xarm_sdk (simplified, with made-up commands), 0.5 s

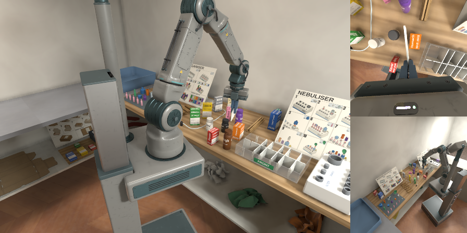R 477 92 980, 0 0 -100, 61 -79 0, 2. Base. Camera -185 -644 1450, 37 81 -46, 91 -42 -2
arm.set_servo_cartesian([476.7, 92.1, 980.3, 179.9, -0.1, 37.9])
arm.set_gripper_position(16)
base.move(0.0, 0.0, 0.0)

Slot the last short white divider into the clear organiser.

arm.set_servo_cartesian([480.0, -21.5, 935.8, 179.8, -0.4, 22.8])
arm.set_gripper_position(0)
